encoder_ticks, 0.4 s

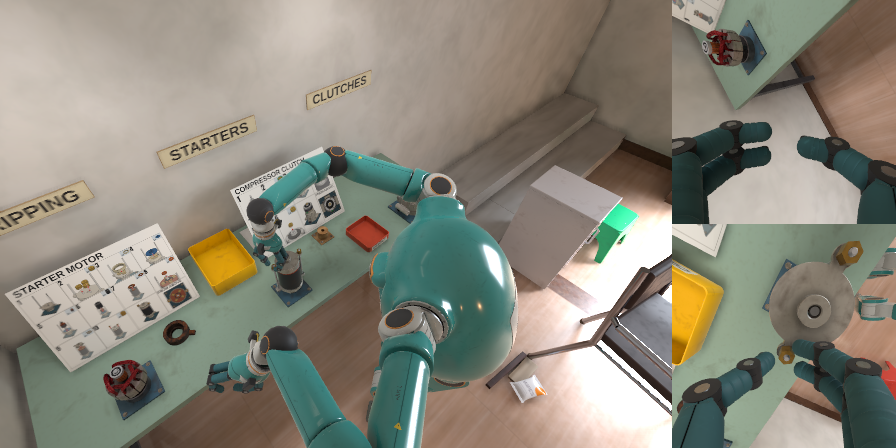R joints 116 29 -79 76 -79 89 71, 501 50 198, 0 0 -100, -100 -1 0, 16, tips 0 -17 145, 12 16 146, -12 16 146. L joints 77 120 -57 138 -109 65 -106, 425 432 242, 54 27 -79, -76 -25 -60, 20, tips 0 19 130, 12 -18 131, -12 -18 131. Torso joints 441. Base. Camera 100 606 1087, 22 -65 -73, -95 -32 0
3373,2374,1151,2910,1151,3062,2860,16,0,-17,145,12,16,146,-12,16,146,2922,3411,1399,3617,807,2793,837,20,0,19,130,12,-18,131,-12,-18,131,441,0,0,2048

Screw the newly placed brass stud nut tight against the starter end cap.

3354,2369,1183,2915,1125,3080,2294,16,0,-17,145,12,16,146,-12,16,146,2922,3410,1400,3617,807,2793,837,20,0,19,130,12,-19,131,-12,-18,131,441,0,0,2048
